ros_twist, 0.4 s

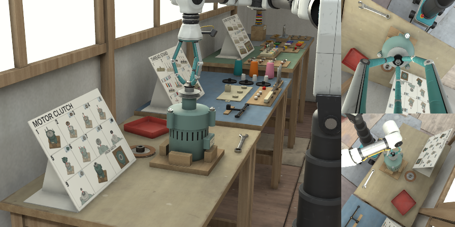R 480 -196 303, 0 0 -100, 14 99 0, 27, tips 0 -20 199, 17 10 200, -18 10 199. Base. Camera 59 1417 696, 28 -91 -29, -96 -29 1

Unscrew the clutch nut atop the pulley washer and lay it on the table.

twist: {linear: {x: -0.001, y: 0.001, z: 0.000}, angular: {x: 0.00, y: 0.00, z: 0.34}}
gripper: {position: 0.016}
thumb: {thumb_x: 0.000, thumb_y: 0.015, thumb_z: 0.000}
index: {index_x: -0.013, index_y: -0.007, index_z: -0.002}
middle: {middle_x: 0.012, middle_y: -0.006, middle_z: -0.001}
cmd_vel: {linear: {x: 0.000, y: 0.000}, angular: {z: 0.000}}
